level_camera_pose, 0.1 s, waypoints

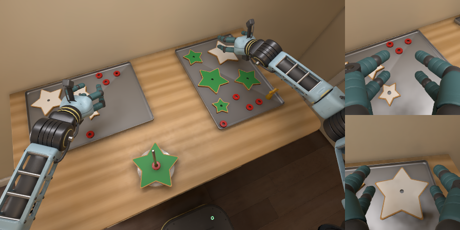R 270 568 644, -24 50 83, 96 0 28, 93, tips 19 -55 132, 19 54 132, -19 54 132, -19 -54 132. L -247 535 350, 5 50 86, 100 0 -6, 36, tips 19 26 131, 19 -26 131, -19 -28 132, -19 29 131. Base. Camera 668, 3 89 45, 100 -4 0
R568642411476550583596500528093t500500500i500500500m500500500r500500500 L438634337505550586600500494036t500500500i500500500m500500500r500500500 B500500500

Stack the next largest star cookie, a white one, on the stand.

R566654412476550583596500528098t500498500i500503499m500503499r500497499 Lm500501501
